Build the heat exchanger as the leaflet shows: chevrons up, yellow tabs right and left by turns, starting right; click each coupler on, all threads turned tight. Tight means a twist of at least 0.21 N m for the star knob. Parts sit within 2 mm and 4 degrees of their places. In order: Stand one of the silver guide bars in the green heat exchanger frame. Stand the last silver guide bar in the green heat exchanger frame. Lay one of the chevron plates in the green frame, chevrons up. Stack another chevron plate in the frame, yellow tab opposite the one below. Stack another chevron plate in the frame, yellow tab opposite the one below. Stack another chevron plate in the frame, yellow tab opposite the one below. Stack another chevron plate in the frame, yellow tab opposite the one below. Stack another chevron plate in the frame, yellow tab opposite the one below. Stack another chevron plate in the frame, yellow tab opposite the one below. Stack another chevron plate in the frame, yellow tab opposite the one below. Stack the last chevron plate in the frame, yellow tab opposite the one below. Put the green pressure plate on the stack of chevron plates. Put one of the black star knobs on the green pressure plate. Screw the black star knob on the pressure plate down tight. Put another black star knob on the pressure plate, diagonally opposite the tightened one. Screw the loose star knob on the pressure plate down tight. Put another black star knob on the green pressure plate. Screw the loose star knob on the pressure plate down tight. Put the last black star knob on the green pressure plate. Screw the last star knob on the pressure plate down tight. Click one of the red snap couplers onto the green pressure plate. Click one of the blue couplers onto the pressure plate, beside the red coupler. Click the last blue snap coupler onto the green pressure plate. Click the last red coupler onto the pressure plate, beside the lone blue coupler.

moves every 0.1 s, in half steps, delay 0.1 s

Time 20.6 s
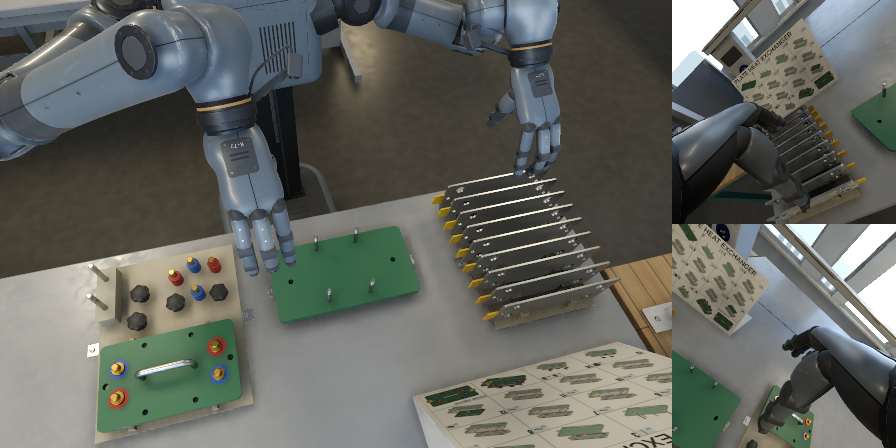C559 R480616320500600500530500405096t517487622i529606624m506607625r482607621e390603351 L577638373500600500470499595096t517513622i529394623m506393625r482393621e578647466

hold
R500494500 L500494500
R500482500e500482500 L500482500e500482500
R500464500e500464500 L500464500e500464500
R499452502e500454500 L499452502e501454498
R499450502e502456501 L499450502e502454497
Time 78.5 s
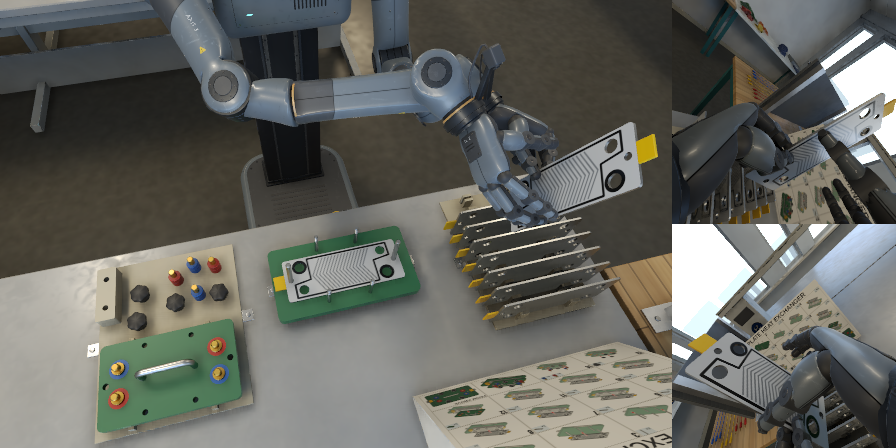C559 R579620342595528484477523406096t517487622i529606623m506607625r482607621e456629394 L585635356503510401403478495000t517461623i524447625m506447624r486457556e537672474

hold
hold
hold
hold
hold
L500500500
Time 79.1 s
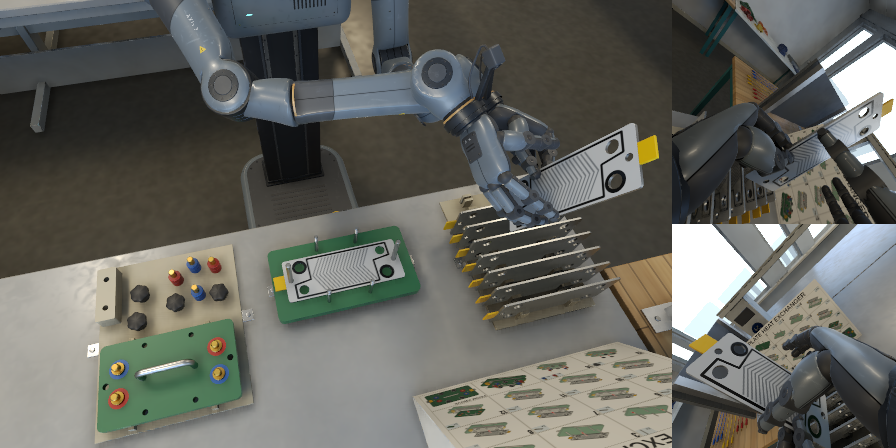C559 R579620342595528484477524406096t517487622i529606623m506607625r482607621e456629394 L585635355502510401403478495000t518461623i524447625m506447624r486457556e537672474

hold
R498500499
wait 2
Lt504472487m500510495
hold
R507500500498500499500
R520502497496500499500e512480497
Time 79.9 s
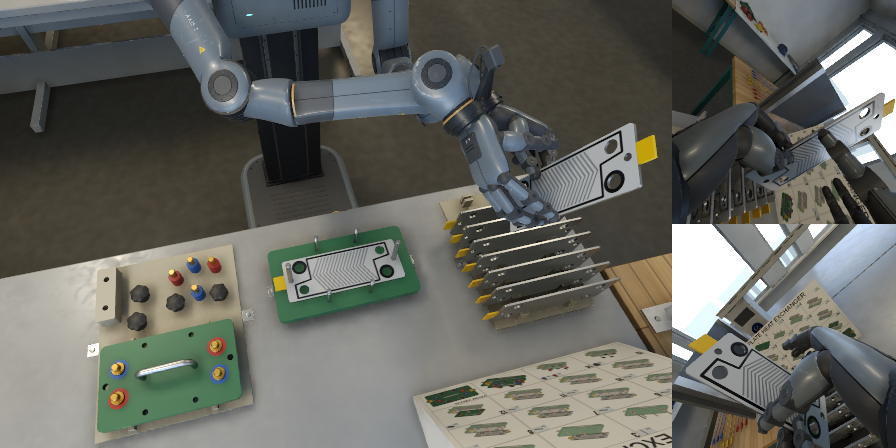C559 R579620342595527484477523406096t517487622i529606623m506607625r482607621e456629394 L585635355502510401403478495000t517461623i524447625m506447624r486457556e537672474

R532504497e521464496
R540504497e530458500
R539506501498500499500e531464505
R529504501e525472506
R516502502e518482503
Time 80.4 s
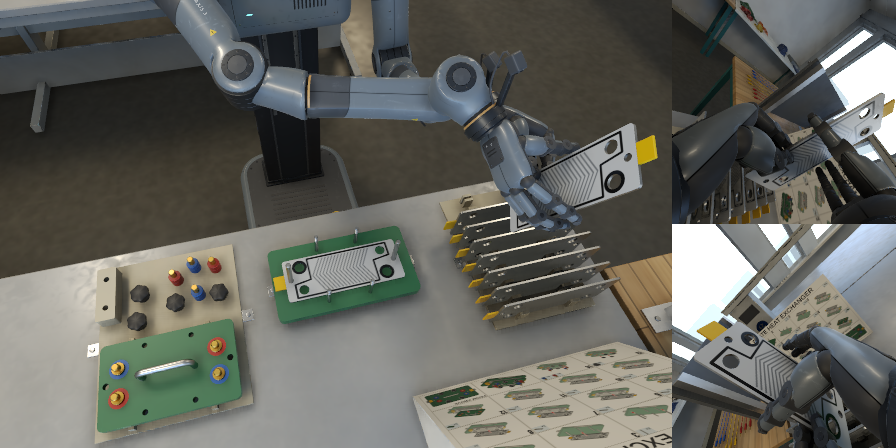C559 R588622341595526483477521405096t517487622i529606623m506607625r482607621e462621394 L585635355502510401403478495000t517461623i524447625m506447624r486457556e537672474

hold
R500500500
hold
hold
Rt500502501i499493502m500497500r500498500
Rt500504501i499491501m500495500r500495500
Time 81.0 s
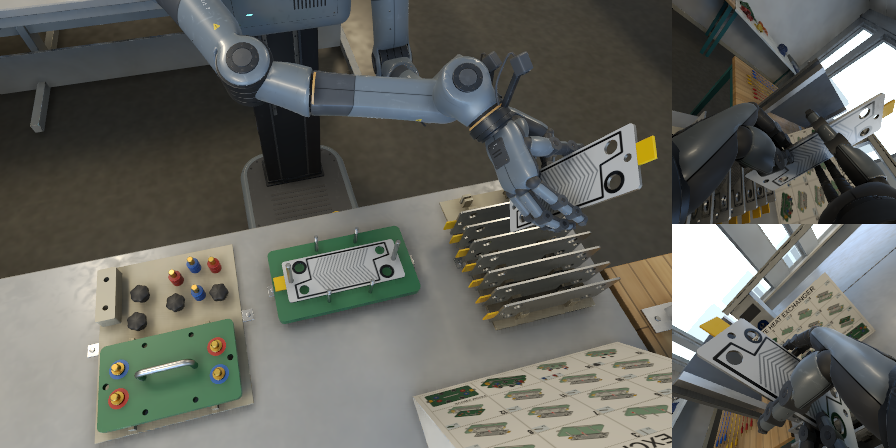C559 R589622341595526483477521405096t517487622i529606623m506607625r482607621e464618395 L585635355502510401403478495000t517461623i524447625m506447624r486457556e537672474

Rt500505502i499492501m500495500
Rt500501500i500501500m500495500r500496500
Ri500501501m500495500r500496500
Rm500495500r500496500
Rm500495500r500496500
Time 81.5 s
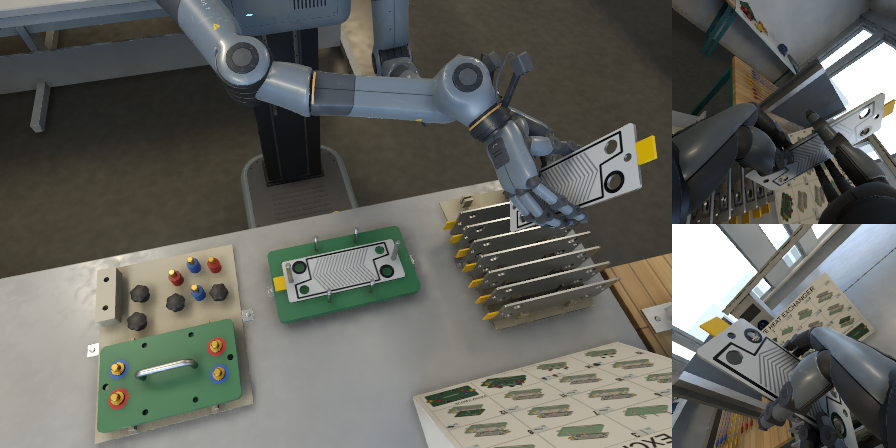C559 R589622341595526483477521405095t517489622i529602625m506600625r483600621e464618395 L585635355502510401403478495000t517461623i524447625m506447624r486457556e537672474

Ri500501500m500495500r500496500
Ri500501500m500495500r500501500
Rt500509502i500499500m500499500r500499500
Rt500516503i500495501m500499500
Rt500521503i499492502m500496500
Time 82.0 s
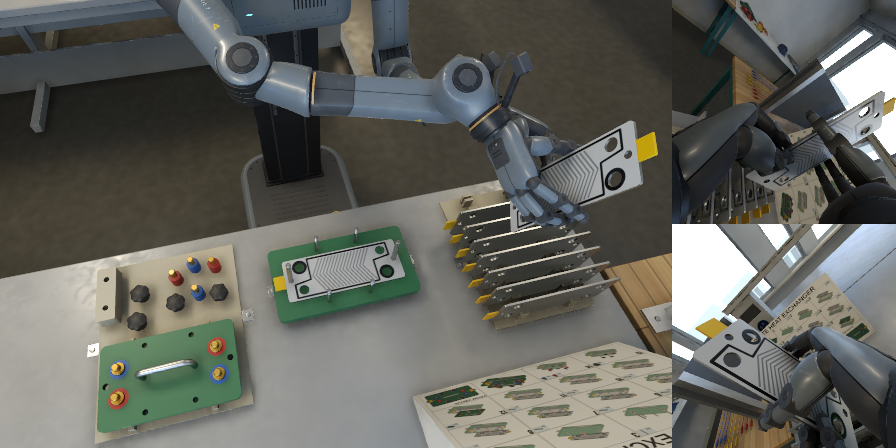C559 R589622341595526483477521405092t517490622i529602625m506595625r483598621e464618395 L585635356502510401403478495000t517461623i524447625m506447624r486457556e537672474

Ri500492502m500493500r500497500
Ri499490502m500491500r500495501
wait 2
Lt502485495i499510496m500505498
Lt500501500i500501500m500501500
Li500499500m500499500
Lt500501500i500498500m500498500
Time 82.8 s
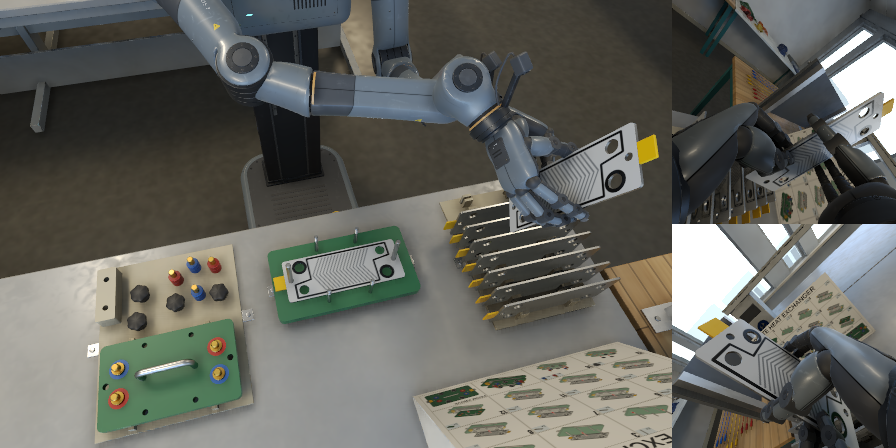C559 R589622341595526483477521405084t517497624i528599625m506595625r483597621e464619395 L585635356502510401403478495001t517463624i524446626m506447624r486457556e537672474

Lt500501500i500497500m500497500
Lt500502500m500497500
Lt500507500i501491500m500493500r500502504
Li501493499r500501505
Lt500504500m500495500r500501505
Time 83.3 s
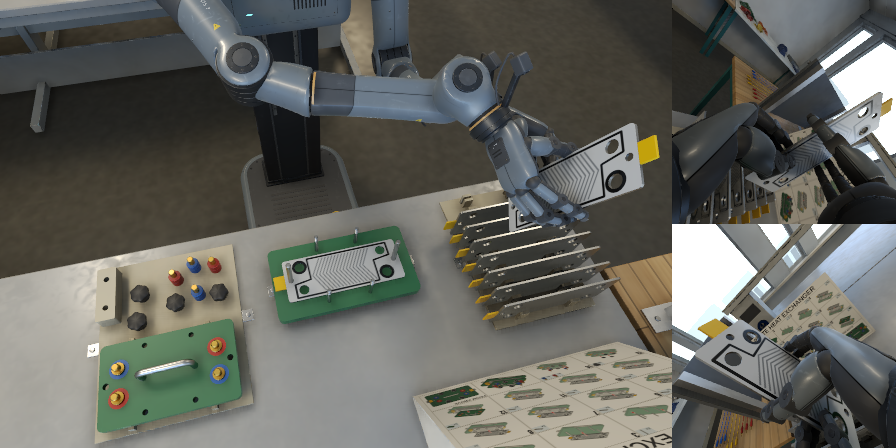C559 R589622341595526483477521405084t517497624i528599625m506595625r483597621e464619395 L585635355502510401403478495012t517468624i525439625m506440624r487458558e537672474

Lt500501500r500501505
Lr500501505
Lr500501504
hold
hold
